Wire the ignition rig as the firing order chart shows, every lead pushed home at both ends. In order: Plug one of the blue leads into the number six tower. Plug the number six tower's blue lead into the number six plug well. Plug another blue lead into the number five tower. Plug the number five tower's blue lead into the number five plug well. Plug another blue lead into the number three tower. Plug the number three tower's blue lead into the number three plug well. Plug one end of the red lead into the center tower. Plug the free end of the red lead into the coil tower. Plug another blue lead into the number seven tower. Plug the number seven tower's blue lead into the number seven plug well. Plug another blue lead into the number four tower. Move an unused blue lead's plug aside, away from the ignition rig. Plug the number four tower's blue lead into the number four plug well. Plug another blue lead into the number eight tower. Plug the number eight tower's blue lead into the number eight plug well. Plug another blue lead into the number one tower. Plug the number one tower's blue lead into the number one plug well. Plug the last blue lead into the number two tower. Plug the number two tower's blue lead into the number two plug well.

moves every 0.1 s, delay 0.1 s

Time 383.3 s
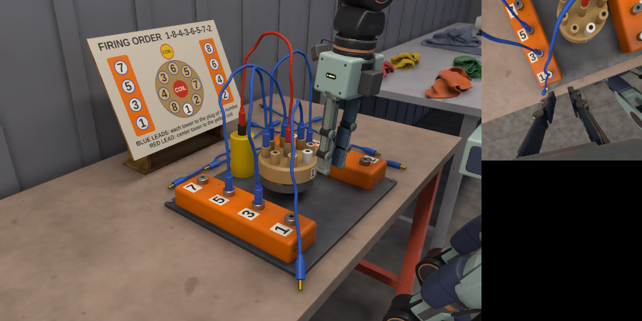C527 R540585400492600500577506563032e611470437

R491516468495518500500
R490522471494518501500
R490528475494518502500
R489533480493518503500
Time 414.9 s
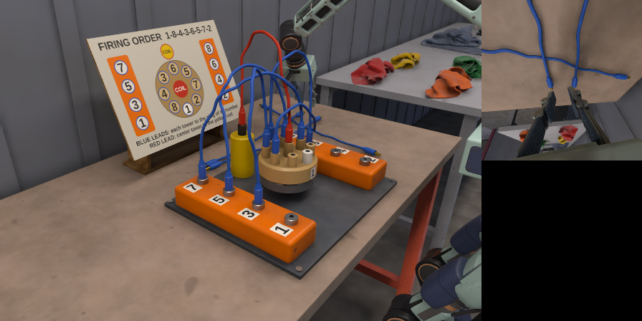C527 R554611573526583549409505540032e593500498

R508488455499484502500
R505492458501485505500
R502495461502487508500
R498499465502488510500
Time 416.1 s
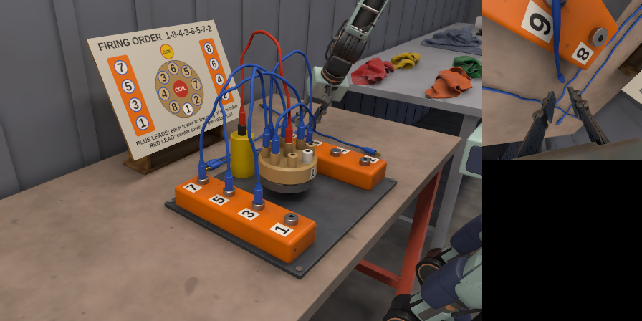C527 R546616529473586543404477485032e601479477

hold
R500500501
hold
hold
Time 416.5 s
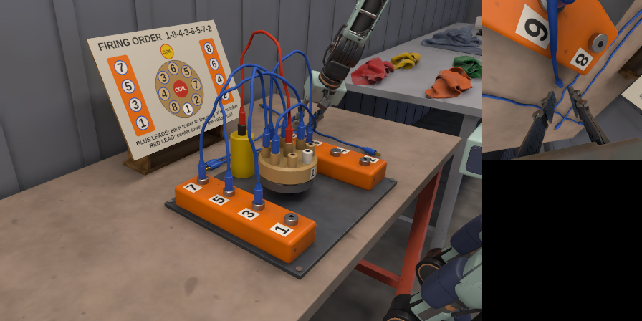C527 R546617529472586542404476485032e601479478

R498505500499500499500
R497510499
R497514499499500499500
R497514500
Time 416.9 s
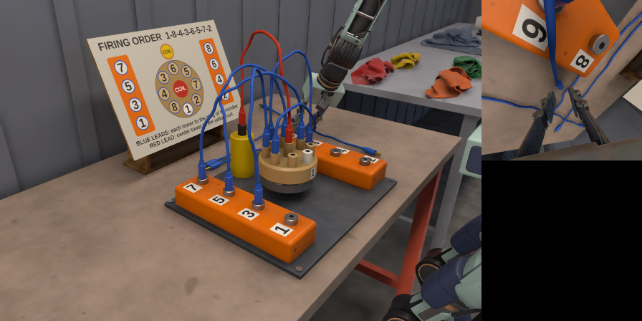C527 R545620528473587541404477485032e598482479

R497512500499500500500
R498509499
R499505500
hold
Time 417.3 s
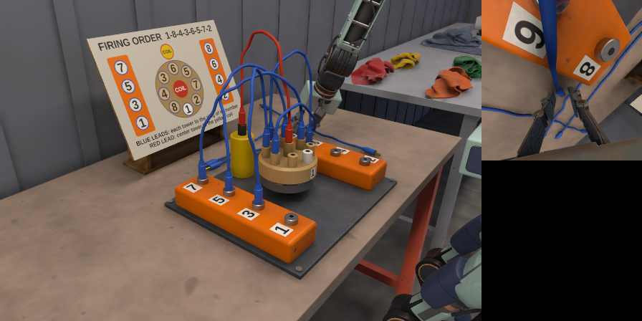C527 R544625528474588540404477486032e596485482

hold
R500499500500500500468
hold
hold
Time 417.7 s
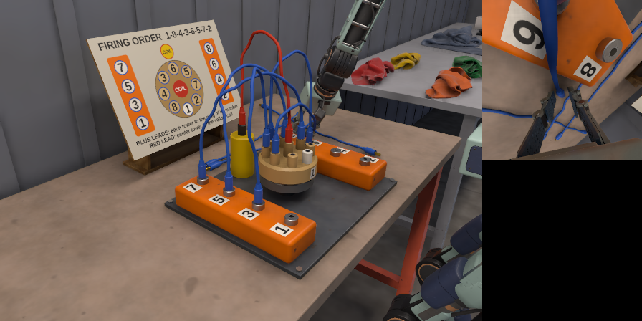C527 R544625528474588540404477486026e596485482

hold
hold
hold
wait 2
R504490499500501499500
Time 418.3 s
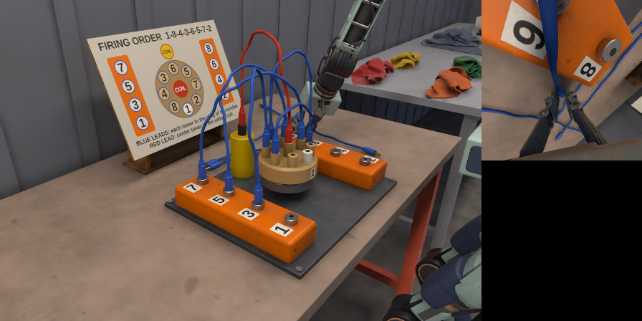C527 R544625528474588540404478486016e596485482

R510479496499503499500
R521473488498507499500
R531472480498510499500
R537474474498511498500
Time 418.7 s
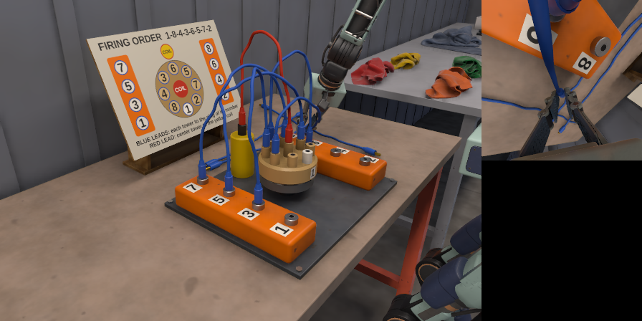C527 R550616525477589540403478493016e604476472

R540478471497512498500
R541481469495512498500
R540481468494513498500
R535481467491514499500
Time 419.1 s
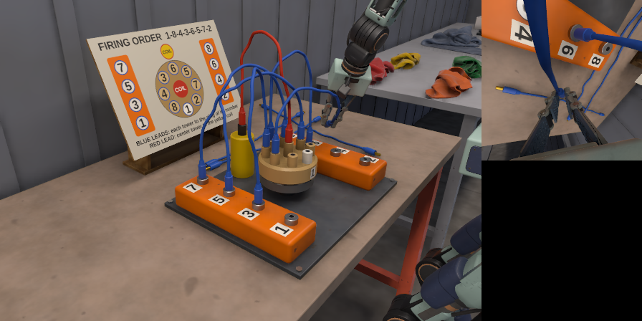C527 R567605513485591539403479511016e620466466

R529481466489514500500
R520483469487513501500
R512485472485513502500
R505487475484511502500
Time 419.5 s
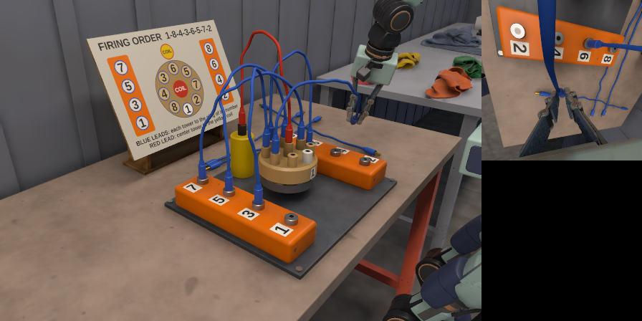C527 R577598501490595529407481530016e633461462

R499487477484510504500
R494488479484509505500
R492490481484508506500
R490492483483508507500
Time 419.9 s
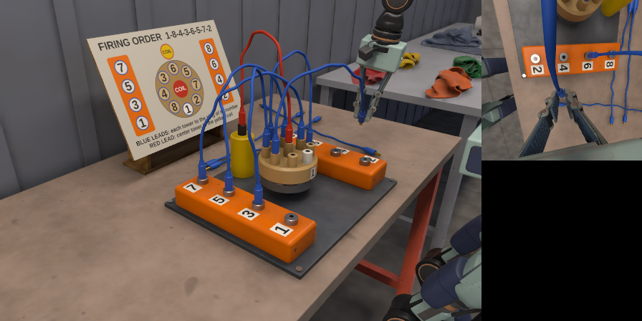C527 R577592490487599505414486550016e641459459

R489493484483507507500
R488495486483506507500
R487498489484505507500
R484502494483503508500
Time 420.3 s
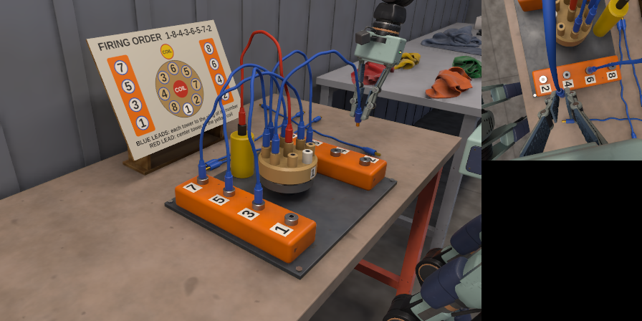C527 R573589483477596483421491561016e640460462

R481508499483502508500
R480518502485501507500
R481526501488500506500
R487526499492500504500
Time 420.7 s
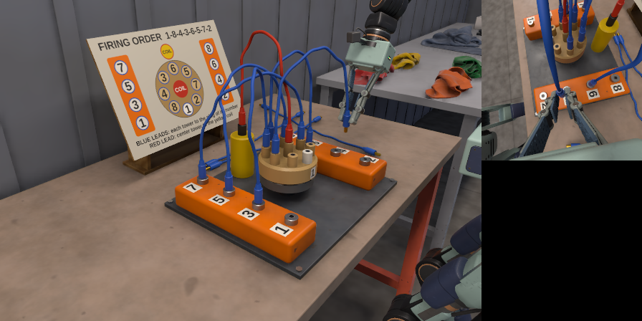C527 R565595483467586462423499564016e630466481

R494520498497500502500
R498510498
hold
hold
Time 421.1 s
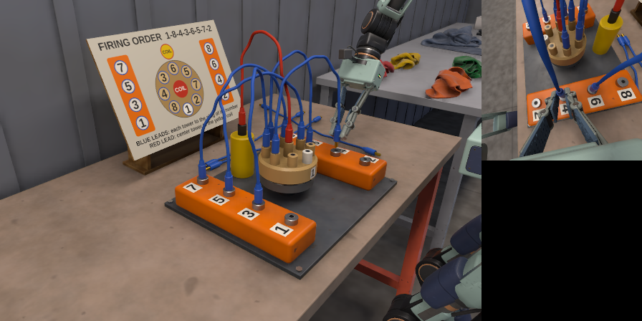C527 R562602482465583457423500563016e627470487

hold
R501502501499500500500
R501505501
R500506501499500501500
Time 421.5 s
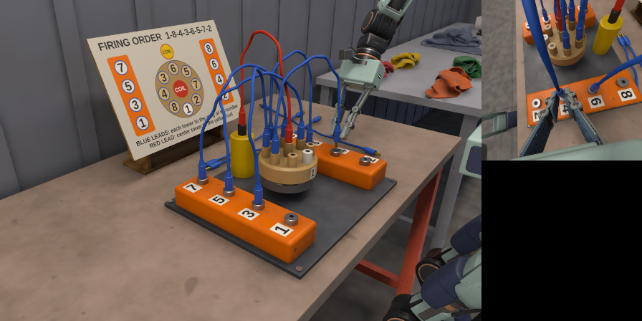C527 R562602482465583457423500563016e627470487

R500506500
R500506500
R500505500
R500503500
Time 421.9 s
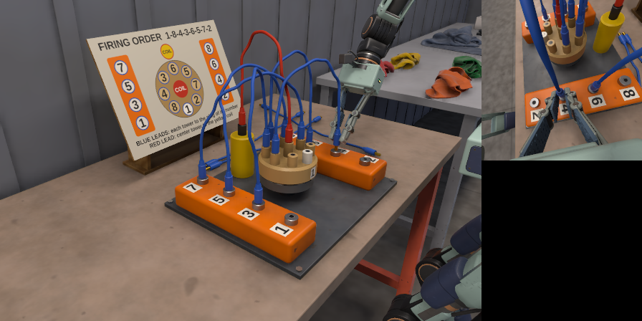C527 R562605482464582456423500563016e626472490

hold
hold
R500506500
R500511500501500499500
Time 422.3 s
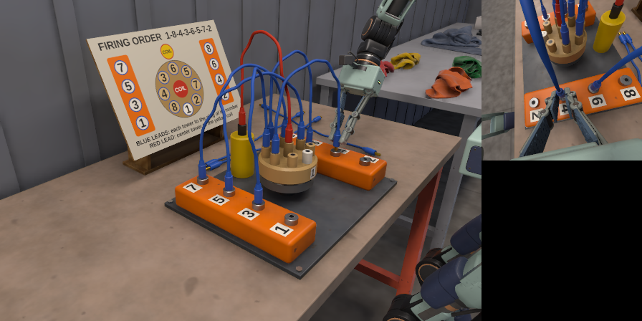C527 R562606482464582456423499563016e625472491

R500513500
R500513499502500498500
R500516499
R501516499502500497500
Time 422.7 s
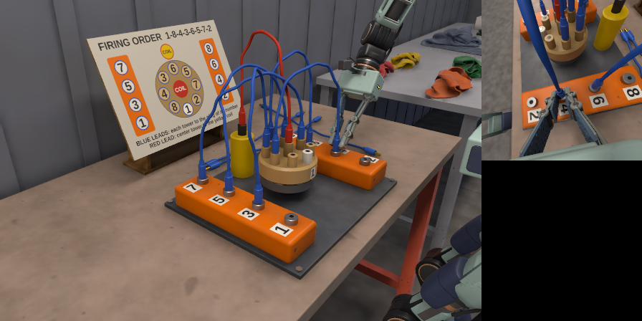C527 R562608482464583457423499563016e624474493

R501517499
R500513499
R500507499501499499500
R500502499
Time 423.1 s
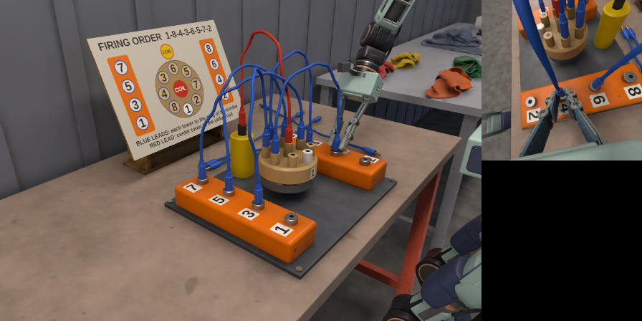C527 R562609482465583457423500563017e624474493

R500496500500500500500
R500492500499500501500
R500491500
hold
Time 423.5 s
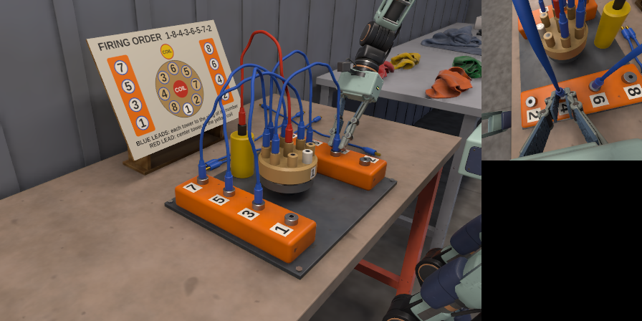C527 R562609483465583457423500563016e624474492

hold
hold
hold
hold
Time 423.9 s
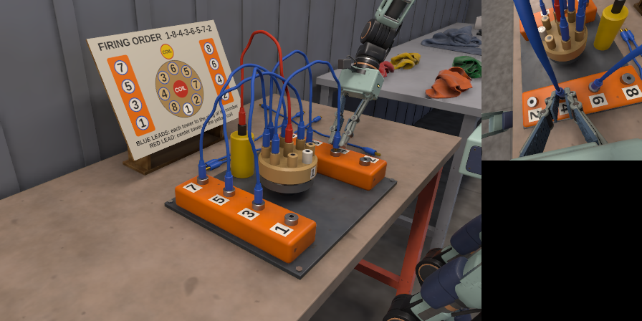C527 R562607483465583457423500563016e625473492

R500501500499500500510
R500502500499500501507
hold
R500502500500500500500
hold
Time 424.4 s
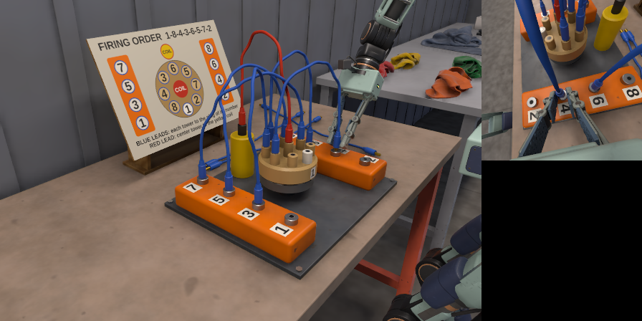C527 R562608483464582456422500563023e624474493

R500499500
R501491500
R501483500
R500481500
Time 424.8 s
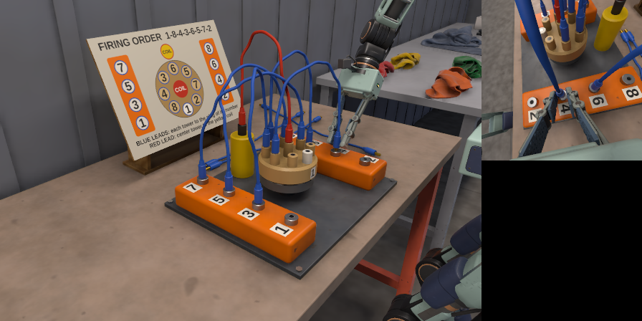C527 R562605482464583456422500563023e626471490

R500483500
R500490501
R500496500
hold
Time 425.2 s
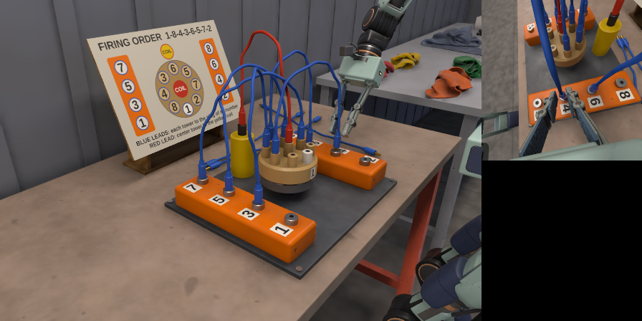C527 R562599483464583457422500563023e628469486

R500500500500500500477
R500501500
hold
hold
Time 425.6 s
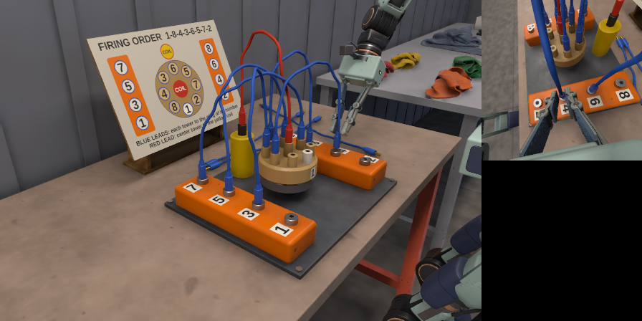C527 R562599483464583457422500563011e628469486

hold
R500504500
R501509500
R501512500e493505506
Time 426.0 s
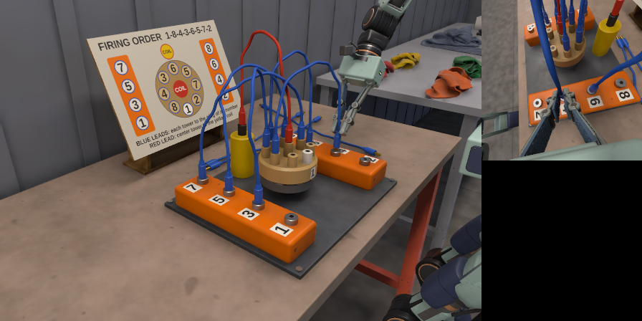C527 R562600483464583456422500563010e628469486

R501516500
R502519500
R502521501
hold
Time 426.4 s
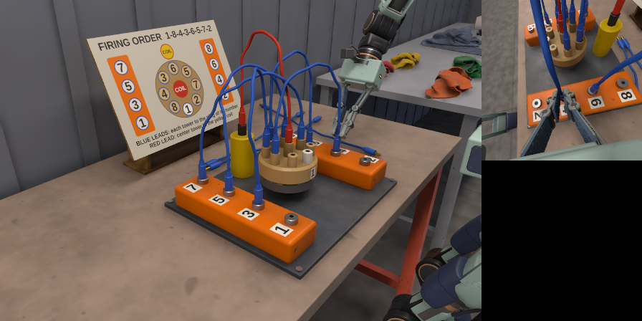C527 R562602482463581455422499563011e627470489

hold
R501511501
R501505500
R500500500
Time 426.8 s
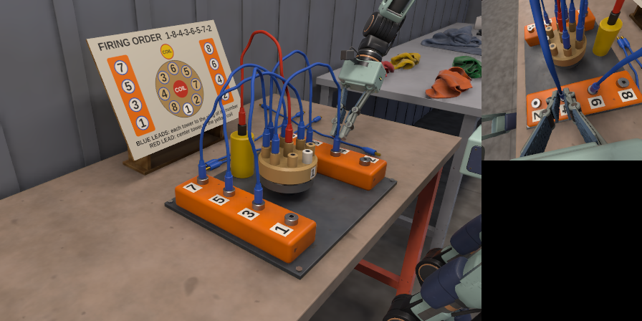C527 R562602482463581455422499563011e627471489

R500496500
R500495500
hold
hold
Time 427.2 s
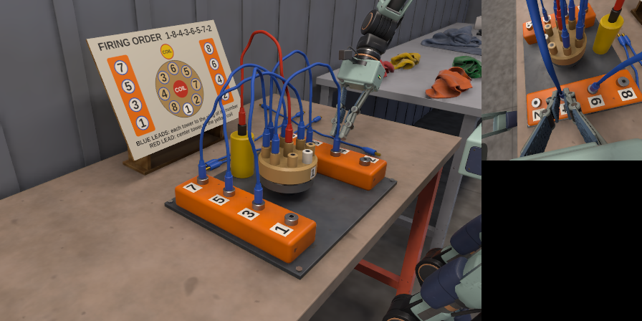C527 R562602482465583457422500563011e627470487

R500495501499500501515
hold
hold
hold
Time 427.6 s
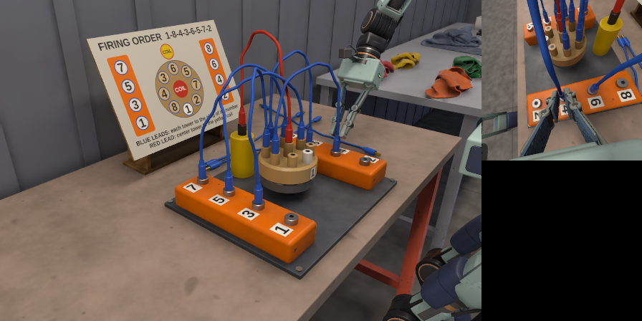C527 R562600482464583456422500563023e627469486

hold
hold
R504497504501500499500
R510491511
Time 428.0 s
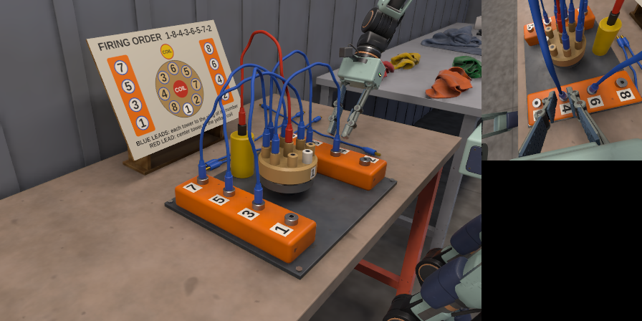C527 R562601483464582456422500563026e627470487

R516483518504500497500
R522477524509500494500
R524474524513500491506
R523477521515500490500
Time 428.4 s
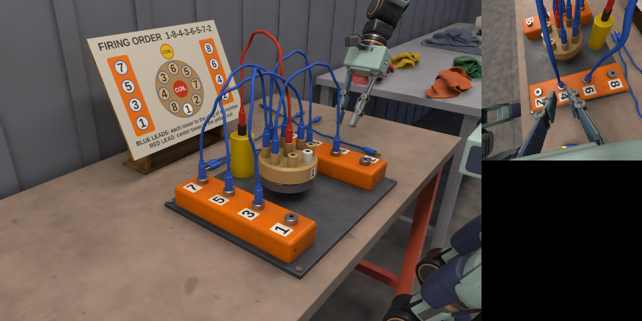C527 R568594490468587463423499563026e632465479

R519481520516500489500
R516485521516500489500
R512490524515500489500
R508494529515500489500
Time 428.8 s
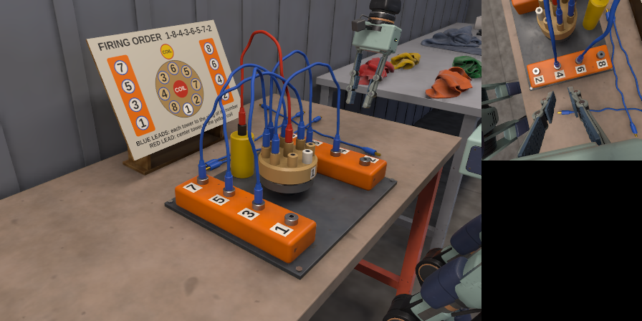C527 R577585499481597484422496563032e639461465

R503499533515500488500
R500504536516500488500
R496509540515501489500
R492513544515501489500
